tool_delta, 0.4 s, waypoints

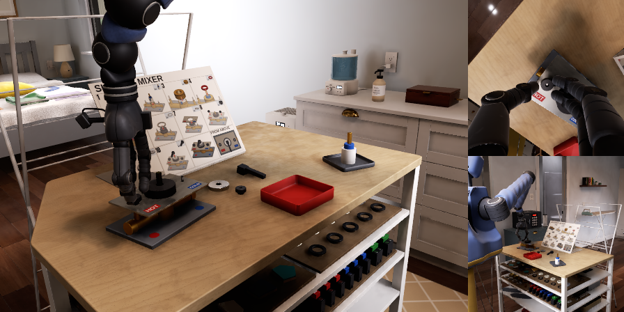R -210 316 726, -1 100 3, 1 -3 100, 23, tips 0 -25 176, 15 21 178, -15 21 178. Camera 420, -1 33 94, 100 4 0

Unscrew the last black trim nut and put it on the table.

R502501501500497597503t500500500i500503500m500503500
